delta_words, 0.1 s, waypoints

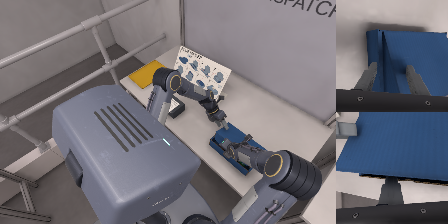R 229 917 414, -3 89 46, 69 35 -63, 0. L 234 916 555, 46 83 -31, 48 -53 -70, 52. Base. Camera 1831, -7 80 59, 100 9 0

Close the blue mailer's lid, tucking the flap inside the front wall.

R right 2 away 2 tipaway 1 ccw 1 open 1 L down 1 tipaway 0 close 1 B500499500
